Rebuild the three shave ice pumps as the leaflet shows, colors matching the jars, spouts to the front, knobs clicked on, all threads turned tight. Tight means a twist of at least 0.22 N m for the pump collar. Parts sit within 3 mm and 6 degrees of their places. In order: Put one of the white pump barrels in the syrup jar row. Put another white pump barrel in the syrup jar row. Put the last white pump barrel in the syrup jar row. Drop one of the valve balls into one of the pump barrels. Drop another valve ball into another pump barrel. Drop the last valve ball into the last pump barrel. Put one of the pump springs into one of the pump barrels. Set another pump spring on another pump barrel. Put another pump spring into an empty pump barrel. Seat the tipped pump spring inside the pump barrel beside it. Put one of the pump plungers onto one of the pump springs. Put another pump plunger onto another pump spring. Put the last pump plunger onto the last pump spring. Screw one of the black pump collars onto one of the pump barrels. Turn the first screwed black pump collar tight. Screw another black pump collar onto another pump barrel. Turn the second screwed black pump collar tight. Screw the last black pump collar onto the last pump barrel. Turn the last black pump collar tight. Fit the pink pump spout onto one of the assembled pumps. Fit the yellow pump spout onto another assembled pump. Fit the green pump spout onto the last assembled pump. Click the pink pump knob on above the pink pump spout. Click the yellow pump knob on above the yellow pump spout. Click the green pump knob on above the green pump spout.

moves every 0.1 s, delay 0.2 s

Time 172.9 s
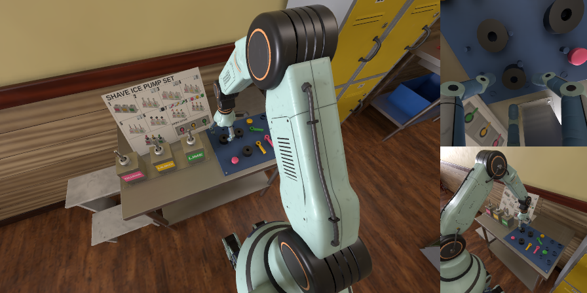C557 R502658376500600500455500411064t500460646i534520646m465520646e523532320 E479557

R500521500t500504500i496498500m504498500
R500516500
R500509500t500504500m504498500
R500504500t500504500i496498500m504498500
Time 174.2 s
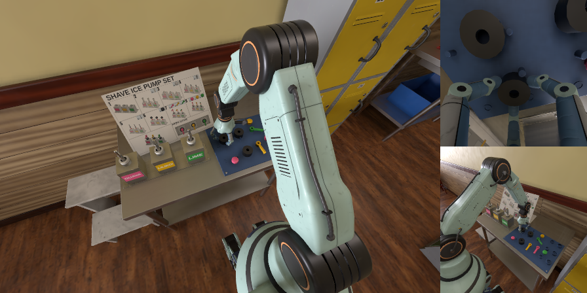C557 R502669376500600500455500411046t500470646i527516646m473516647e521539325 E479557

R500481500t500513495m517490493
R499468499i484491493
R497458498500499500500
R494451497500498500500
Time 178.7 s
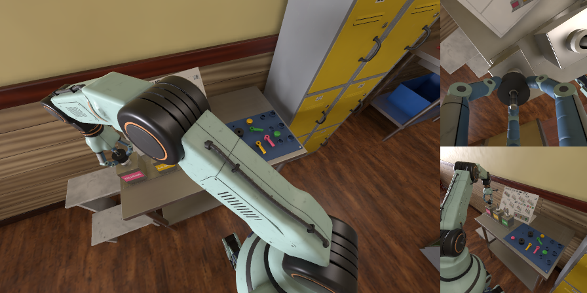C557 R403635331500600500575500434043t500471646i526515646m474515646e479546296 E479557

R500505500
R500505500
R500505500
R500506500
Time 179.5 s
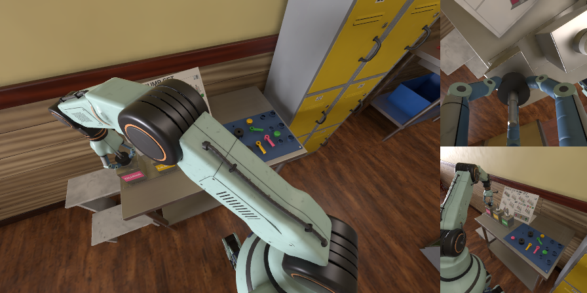C557 R403640331500600500575500434043t500471646i526515646m474515646e478548296 E479557

hold
R500500500
hold
hold
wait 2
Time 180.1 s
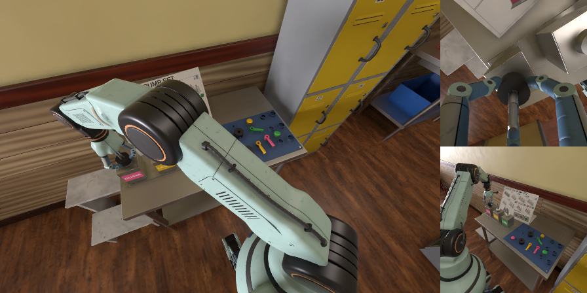C557 R403641331500600500575500434043t500471646i526515646m474515646e477548296 E479557

hold
R500500500500523500500
R500501500499546500500
R500501500499554500500
R500500500500554500500
R500501500500555500500t500513495i483492494m516490494
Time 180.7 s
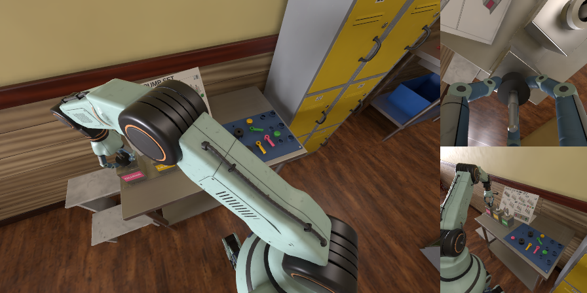C557 R403641331500600500540500408043t500471646i526514646m475515646e477548296 E479557

R500501500500555500500
R500500500500554500500
R500501500500555501500
R500501500500555501500
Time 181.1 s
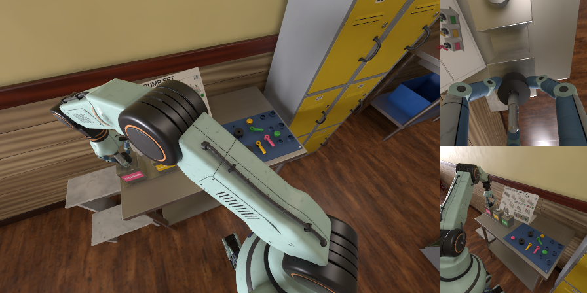C557 R403641331500600500460500409043t500471646i526515646m474515646e477548296 E479557

R500501500499555500500
R500501500499554500500
R500501500500554500500
R500501500500554500500
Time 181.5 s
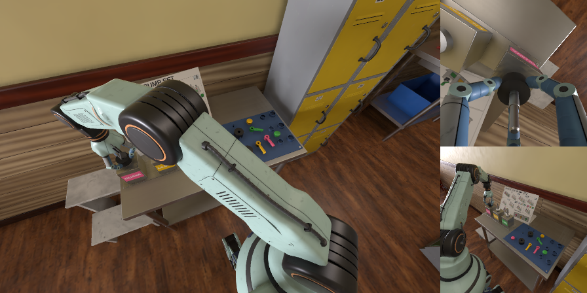C557 R403641331500600500405500468043t500471646i526515646m474515646e477548296 E479557

R500501500500555500500
R500501500500555500500
R500501500500555501500
R500501500500554501500
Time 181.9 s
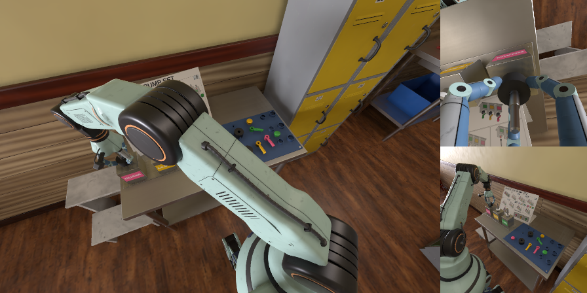C557 R404641331500600500412500548043t500471646i526515646m474515646e477548296 E479557

R500501500500554500500
R500501500500555500500
R500501500500555500500
R500501500500554500500
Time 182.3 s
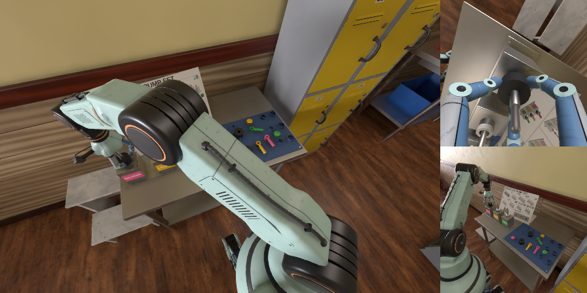C557 R403642331500600500475500597043t500471646i526515646m474515646e477548296 E479557

R500501501500554501500
R500501501500555501500
R500501500500555500500
R500501500500554500500
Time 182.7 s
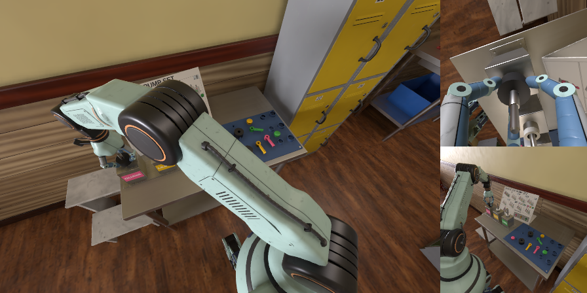C557 R403642331500600500555500584043t500471646i526515646m474515646e477548296 E479557

R500501500500555500500t500510497i487493495m512493496
R500501500500555501500t500503499i496498499m504497499
R500501500500551501500t500499500i501501500m499500500
R500501500500532500500t500497500i503502500m497501500
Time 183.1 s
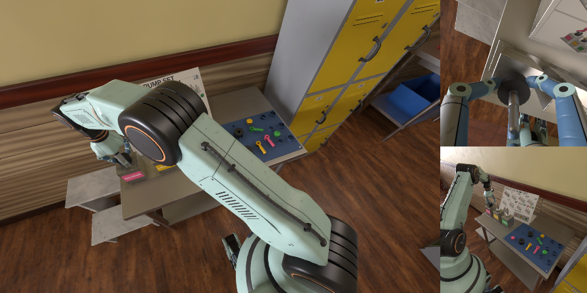C557 R403642331500600500596500527043t500471646i526515646m474515646e477548296 E479557

Rt500495500i504503500m496502500
R500500500500502500500t500493500i505503500m494503500
Rt500495500
Rm497502500
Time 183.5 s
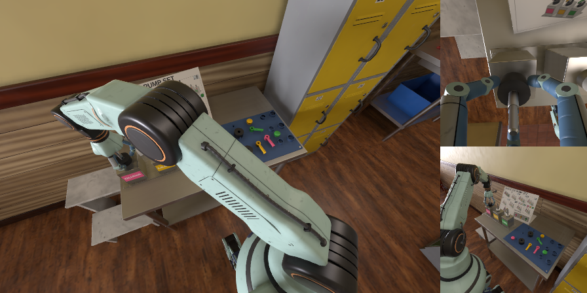C557 R403642331500600500598500478049t500468646i529517646m472516646e477548296 E479557

R500500500500496500500
R500500500500477500500t500500501
R500500500500456500500
R500500500500447500500
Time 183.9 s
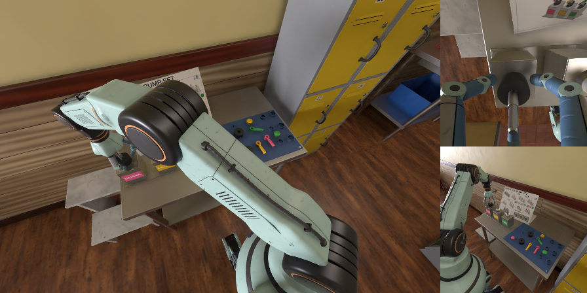C557 R403642331500600500599500484059t500463646i532519646m467519647e477548296 E479557

R500500500500446500500
R500500500500445500500
R500500500500445500500
R500500500500445500500
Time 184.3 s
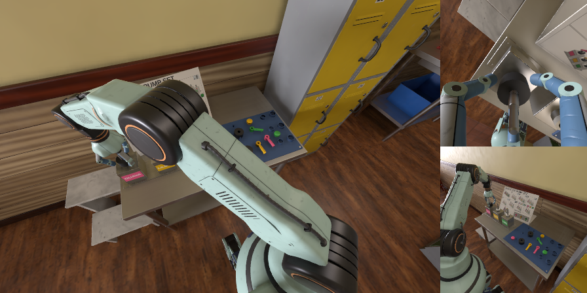C557 R403642331500600500580500560059t500463647i532519646m467519647e477548296 E479557

R500500500500446500500
R500500500501445500500
R500500500501445500500
R500500500500446499500
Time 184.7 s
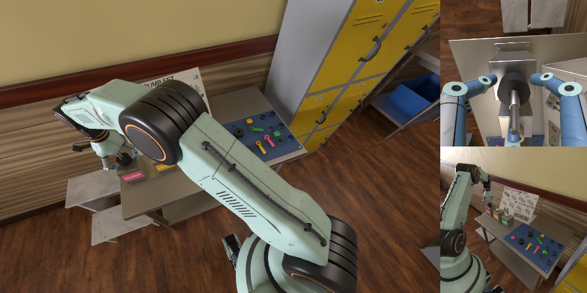C557 R403642331500600500510500599059t500463647i532519646m467519647e477548296 E479557

R500500501500446499500
R500500500500445500500
R500500500500445500500
R500500500500445500500
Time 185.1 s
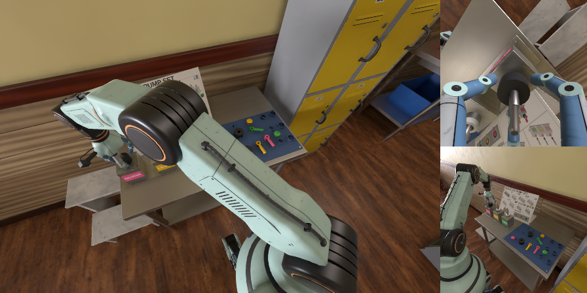C557 R403642331500600500442500581059t500463647i532519646m467519647e477548296 E479557

R500500500500445500500
R500500500501445500500
R500500500501445499500
R500500500500446499500
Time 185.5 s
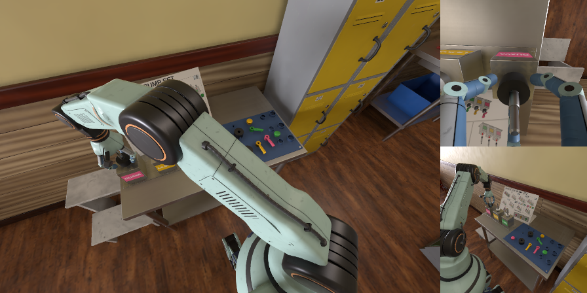C557 R403642331499600500400499501059t500463647i532519646m467519647e478548297 E479557

R500500500500445500500
R500500500500445500500
R500500500500445500500
R500501500501445500500
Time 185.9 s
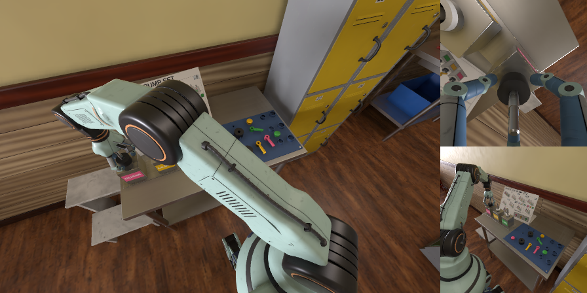C557 R403642331500600500432500427059t500463647i532519646m467519647e477548296 E479557

R500501500501445500500
R500500499500445499500
R500499500500445499500t500506500i496498500m504498500
R500500500500446500500
